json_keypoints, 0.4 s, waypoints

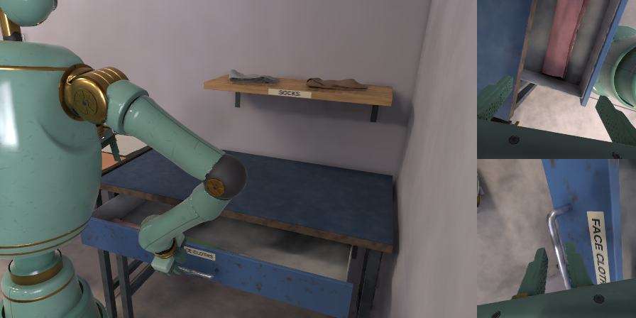R 213 -314 706, 53 2 -85, 85 0 53, 25. L 345 44 911, 15 -10 -98, -99 -6 -14, 110. Base. Camera -540 -798 1390, 86 35 -36, 38 -92 2
{"right": {"points": [149.6, -315.6, 807.9, 194.4, -313.8, 694.3, 232.4, -313.7, 718.2]}, "left": {"points": [327.1, 55.3, 1029.5, 280.7, 39.4, 902.1, 409.1, 47.8, 920.7]}, "base": [0.0, 0.0, 0.000]}

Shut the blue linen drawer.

{"right": {"points": [164.5, -314.6, 785.4, 209.2, -312.8, 671.8, 247.2, -312.7, 695.6]}, "left": {"points": [327.3, 55.2, 1029.3, 280.9, 39.3, 901.9, 409.3, 47.8, 920.4]}}
